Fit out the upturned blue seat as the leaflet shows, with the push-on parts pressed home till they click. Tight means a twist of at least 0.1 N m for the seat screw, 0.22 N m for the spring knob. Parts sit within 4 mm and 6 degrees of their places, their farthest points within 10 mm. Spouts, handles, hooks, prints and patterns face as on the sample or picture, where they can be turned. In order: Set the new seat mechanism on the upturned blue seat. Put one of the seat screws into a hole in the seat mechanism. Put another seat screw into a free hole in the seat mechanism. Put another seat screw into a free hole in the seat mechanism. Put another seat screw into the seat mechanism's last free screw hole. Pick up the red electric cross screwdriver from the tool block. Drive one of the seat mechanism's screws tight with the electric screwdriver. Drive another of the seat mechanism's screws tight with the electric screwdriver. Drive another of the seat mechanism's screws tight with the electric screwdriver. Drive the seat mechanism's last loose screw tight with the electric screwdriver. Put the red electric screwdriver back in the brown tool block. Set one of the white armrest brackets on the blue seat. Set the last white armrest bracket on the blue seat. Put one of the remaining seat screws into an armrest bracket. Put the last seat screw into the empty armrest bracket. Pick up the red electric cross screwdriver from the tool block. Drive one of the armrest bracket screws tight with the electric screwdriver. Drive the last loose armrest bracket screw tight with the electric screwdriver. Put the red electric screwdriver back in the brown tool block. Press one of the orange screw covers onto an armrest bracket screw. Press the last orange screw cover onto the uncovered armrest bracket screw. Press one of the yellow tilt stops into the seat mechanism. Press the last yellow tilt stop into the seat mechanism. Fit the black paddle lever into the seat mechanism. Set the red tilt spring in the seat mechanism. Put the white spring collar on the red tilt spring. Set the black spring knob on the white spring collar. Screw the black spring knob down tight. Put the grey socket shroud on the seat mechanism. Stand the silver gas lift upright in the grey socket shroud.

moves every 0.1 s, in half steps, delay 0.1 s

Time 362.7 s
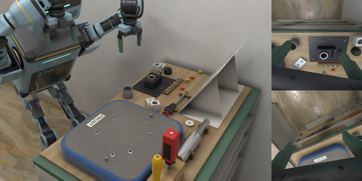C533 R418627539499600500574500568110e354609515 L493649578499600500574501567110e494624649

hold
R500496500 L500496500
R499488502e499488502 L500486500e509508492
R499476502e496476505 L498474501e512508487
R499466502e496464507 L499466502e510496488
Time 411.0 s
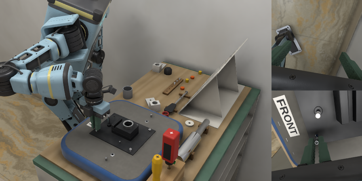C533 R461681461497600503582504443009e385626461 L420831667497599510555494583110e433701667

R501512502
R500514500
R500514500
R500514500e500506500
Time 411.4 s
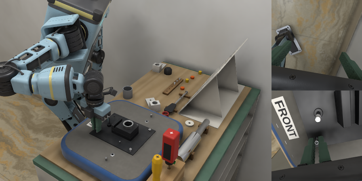C533 R461684461497600503582504443009e386625461 L420831667497599510555494583110e433701667

R500514500e502508501
hold
hold
hold
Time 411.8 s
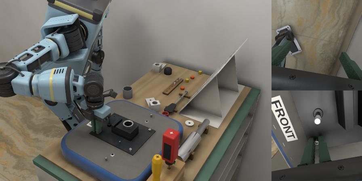C533 R461686461497600503582504443009e386626461 L420831667497599510555494583110e433701666

R500502500500498500510
hold
hold
hold
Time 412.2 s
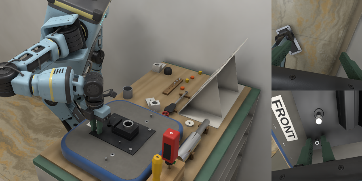C533 R461686461497600502583504444019e386626461 L420831667497599510555494583110e433701666

R500498500
R502482501
R504460501
R517436507e518498489
R535422517500502500507e540498478 Le501500502
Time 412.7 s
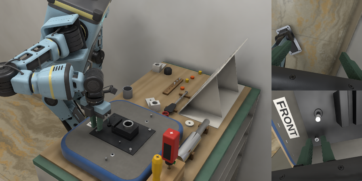C533 R462680462497600502583504444019e386626461 L420831667497599510555494583110e433701666

R561432526e569490464
R581452537500500500500e592482458
R594470543e606476459
R596484547e612474467
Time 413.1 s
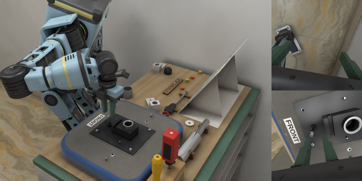C533 R479666469497600502582504443026e405622452 L420831667497599510555494583110e433701666

R594494555e611476477
R589502564501500498500
R583508573
R574514580
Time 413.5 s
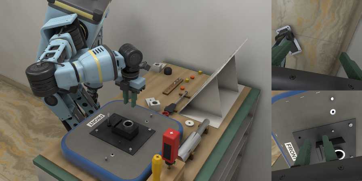C533 R496666481497600502582504443026e424618449 L420831667497599510555494583110e433701666

R564520586499500498500
R559524589
R555526589
R554526591e602490530
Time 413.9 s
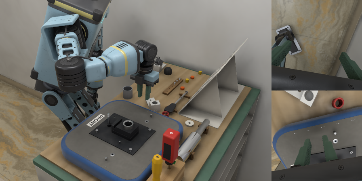C533 R511671502498600501582502443026e452615452 L420831667497599510555494583110e433701666

R554526591e601490538
R554524591
R554524591501500498500
R554526591
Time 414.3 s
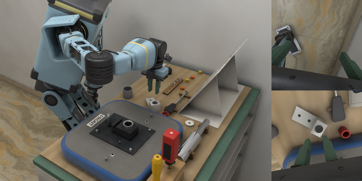C533 R522677522498600501582502443026e474614462 L420831667497599510555494583110e434701667

R554526591
R554526591e581506572
R554526591501498498500
R555526589
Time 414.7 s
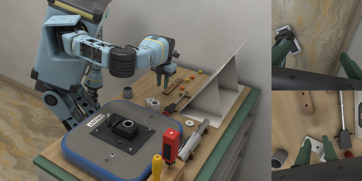C533 R534683542498600500582502443026e492616478 L420831667497599510555494583110e433700666

R555528589501500498500
R555526589
R552524586
R547522581
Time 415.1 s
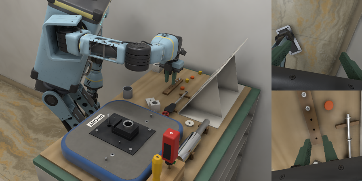C533 R544688559499600501582501443026e502619492 L420831667497599510555494583110e433700666

R537518563499500498500
R525512541
R513506519
hold
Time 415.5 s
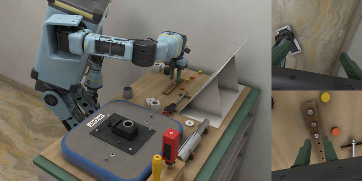C533 R551691571499600500582500443026e508622507 L420831667497599510555494583110e433700666

R500500500
hold
R500500500
R500510500
R500522500
R499526502
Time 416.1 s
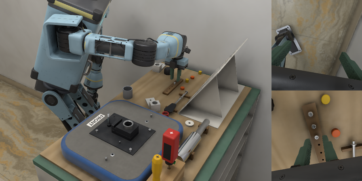C533 R551692571500600500582500443026e508623508 L420831667497599510555494583110e433700666

R500524500
R500516500
R500508500
hold
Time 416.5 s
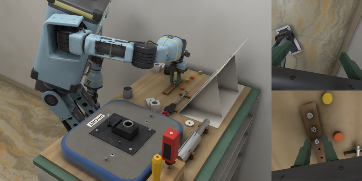C533 R551697571500600500582500443026e508626509 L420831667497599510555494583110e433700666

hold
R500500500500500500474
hold
hold
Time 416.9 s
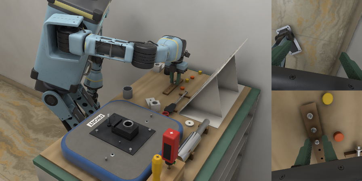C533 R551697571500600500582500443011e508626509 L420831667497599510555494583110e433700666

hold
hold
hold
R499482498
R494462492e500472487
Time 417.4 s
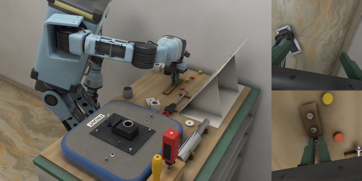C533 R551696571500600500582500443009e508625509 L420831667497599510555494583110e433700666

R477450472
R459452450
R446454430
R440462422
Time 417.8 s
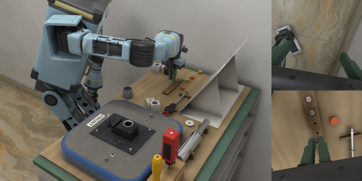C533 R543685561500600500582500443009e504618496 L420831667497599510555494583110e433701667

R436468420
R436470420
R437474419
R435476418e429484423
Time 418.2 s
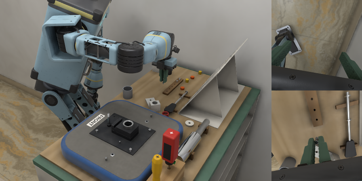C533 R530679544500600500582500443009e491615477 L420831667497599510555494583110e433701667

R433480417e422486427
R433484417e416492431
R433490415
R433494415
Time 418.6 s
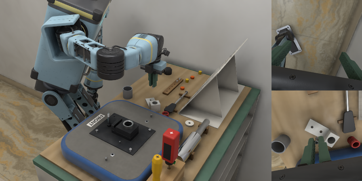C533 R517676528500600500582500443009e478613465 L420831667497599510555494583110e433700666

R433496415
R433502415
R433506415
R433510415
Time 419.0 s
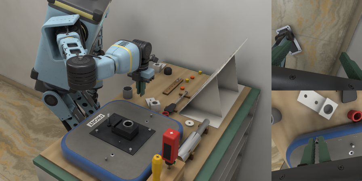C533 R503675510500600501582500443009e455615453 L420831667497599510555494583110e433701667

R433514417498500501500
R435516418
R438518421
R443516427
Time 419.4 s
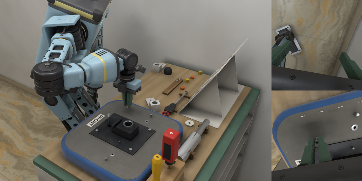C533 R487679490500600500583500444009e422619449 L420831667497599510555494583110e433701667

R454512445e420512510
R470510462e447512511
R487506481 Le499500498
hold
